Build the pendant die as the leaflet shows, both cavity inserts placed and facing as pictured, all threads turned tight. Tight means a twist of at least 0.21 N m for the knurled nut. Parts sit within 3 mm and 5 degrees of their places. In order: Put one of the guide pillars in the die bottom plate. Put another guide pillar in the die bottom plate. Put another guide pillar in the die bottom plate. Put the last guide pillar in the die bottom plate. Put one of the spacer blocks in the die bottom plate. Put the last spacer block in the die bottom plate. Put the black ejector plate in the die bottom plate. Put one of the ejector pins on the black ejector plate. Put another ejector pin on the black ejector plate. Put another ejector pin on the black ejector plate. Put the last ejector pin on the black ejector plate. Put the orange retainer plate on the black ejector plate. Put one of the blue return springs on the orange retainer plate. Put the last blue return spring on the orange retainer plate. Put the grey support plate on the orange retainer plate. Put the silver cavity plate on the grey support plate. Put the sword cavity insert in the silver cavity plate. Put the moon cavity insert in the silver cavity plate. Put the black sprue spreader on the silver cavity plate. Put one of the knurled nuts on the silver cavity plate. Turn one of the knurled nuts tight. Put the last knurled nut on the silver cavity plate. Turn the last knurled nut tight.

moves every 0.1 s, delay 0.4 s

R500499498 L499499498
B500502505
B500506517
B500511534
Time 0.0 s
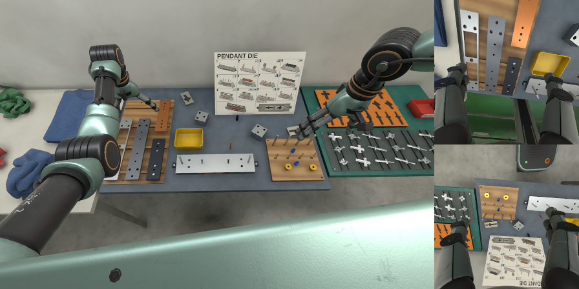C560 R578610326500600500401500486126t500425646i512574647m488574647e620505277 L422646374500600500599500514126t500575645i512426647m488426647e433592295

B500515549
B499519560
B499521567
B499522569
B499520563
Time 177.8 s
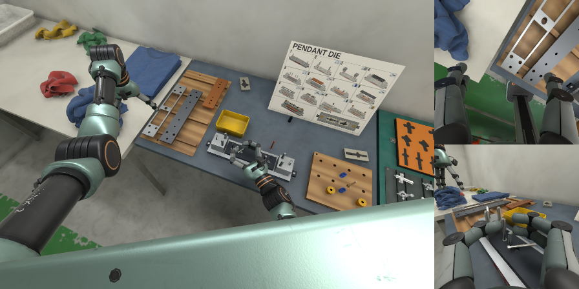C561 R522657339453501588588500547016t500483629i512516631m488516631e560623215 L422646373499600499599501514126t500575645i512426647m488426647e434592295

B451521548
B459518540
B471513529
B486507516
hold
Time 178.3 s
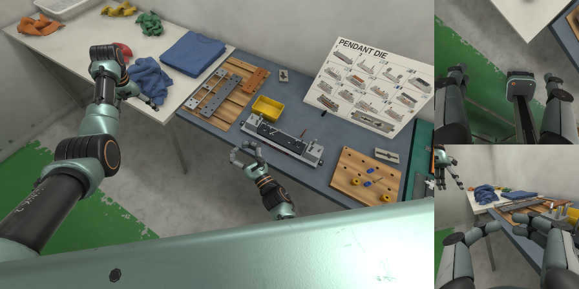C560 R523657341453500588588499547016t500483629i512516631m488516631e562623219 L422646374500600500599500514126t500575645i512426647m488426647e436592300

hold
hold
hold
hold
hold
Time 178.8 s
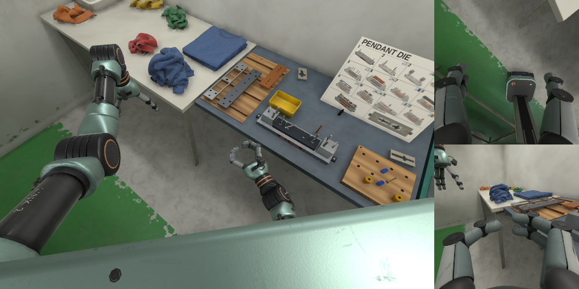C560 R523657341453500588588499547016t500483629i512516631m488516631e561623218 L423646375500600500599500514126t500575645i512426647m488426647e434592296

hold
hold
hold
hold
R506492503499503500500
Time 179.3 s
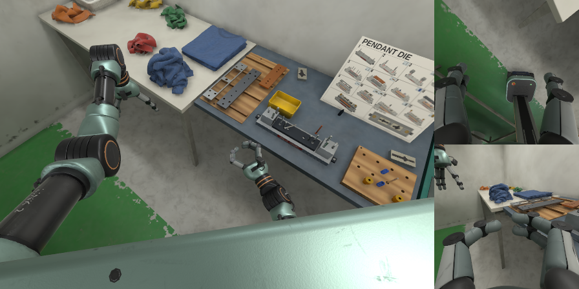C560 R523657341453500588588499547016t500483629i512516631m488516631e561623218 L422646374500600500599500514126t500575645i512426647m488426647e433592296

R513487509497506499500
R526494518494512496500
R539503527492518494500
R547505531491521492500
R550503530492522491500
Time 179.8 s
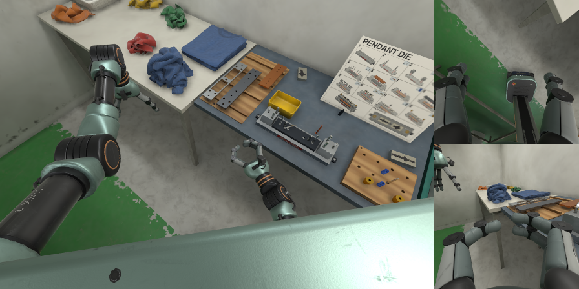C560 R525655342456502590590500544016t500483629i512516631m488516631e561623217 L422646374500600500599500514126t500575645i512426647m488426647e433592295

R552498528492524492500
R552495525492524494500
R551493523491526499500
R550493521491527505500
R545495519489527513500
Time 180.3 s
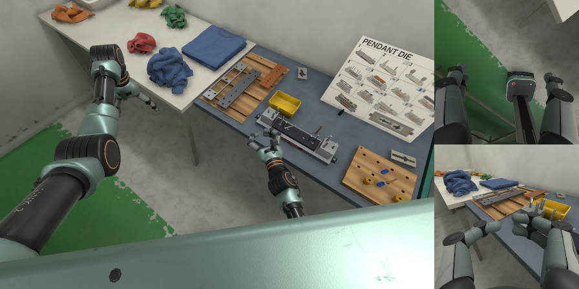C560 R548656357489518598599492513016t500483629i512516631m488516631e565624222 L422646374500600500599500514126t500575645i512426647m488426647e433592295

R538499516488527518500
R529502514486526522500
R521504513484524523500
R512505512482521524500
R506505510481519524500
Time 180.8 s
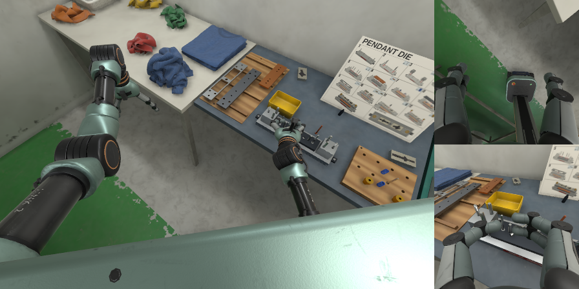C560 R575654369530538588595500468016t500483629i512516631m488516631e569627236 L422646374500600500599500514126t500575645i512426647m488426647e433592295

R501504509479517524500
R498503506478515523500
R498501503477514523500
R500501500476513523500
R503500496476513523500
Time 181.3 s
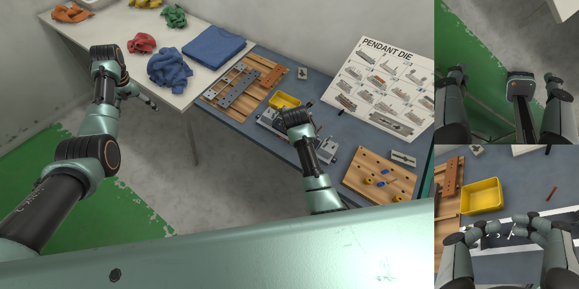C560 R583658375535576555569519430016t500483629i512516631m488516631e573625261 L422646374500600500599500514126t500575645i512426647m488426647e433592295

R505501493477512521500
R504509493484509515500
R502517495492505508500
R501513496497502503500
R500503498
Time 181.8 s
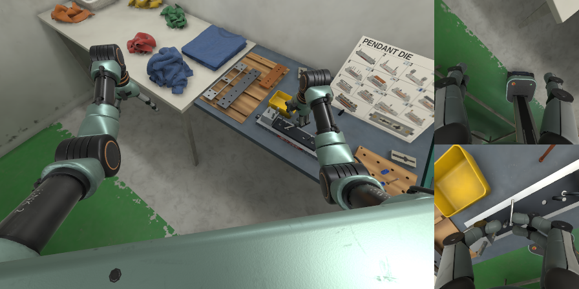C560 R583660374505599510541507409016t500483629i512516631m488516631e580613287 L422646374500600500599500514126t500575645i512426647m488426647e433592294

R499499499500500500500
hold
hold
R504506502501500499500
R507513503501500498500
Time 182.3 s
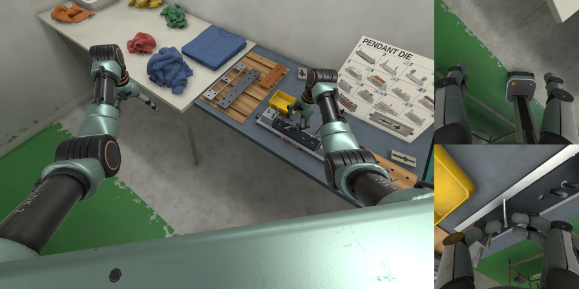C560 R583666372494600498534500406016t500483629i512516631m488516631e582607293 L422646374500600500599500514126t500575645i512426647m488426647e433592294

R505515502
R501512500
R499506499
hold
hold
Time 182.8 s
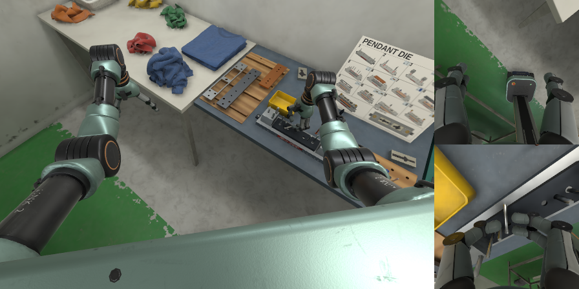C560 R585670374496600498534500406016t500483629i512516631m488516631e582607295 L422646374500600500599500514126t500575645i512426647m488426647e433592294

R500499498500500499500
R500501498
R500503498
R500503499
R499501499
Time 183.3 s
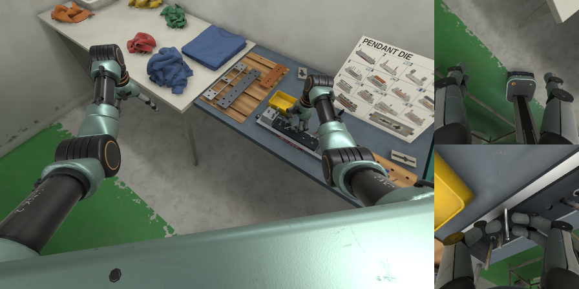C560 R585672374496600499534500406016t500483629i512516631m488516631e581606295 L422646374500600500599500514126t500575645i512426647m488426647e433592294

R499500499
R499501499
R500501499
R500499499
hold
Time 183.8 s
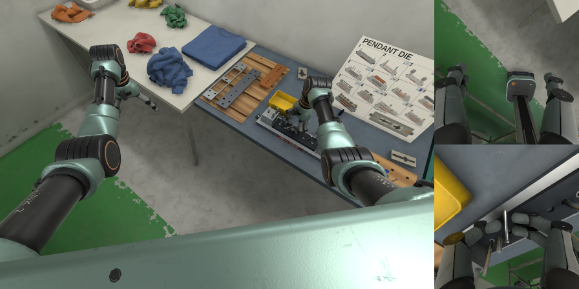C560 R585674374496600498534500406016t500483629i512516631m488516631e580606295 L422646374500600500599500514126t500575645i512426647m488426647e433592294

hold
Ri500501501
hold
hold
R499499498t500503500i500498501m500498500
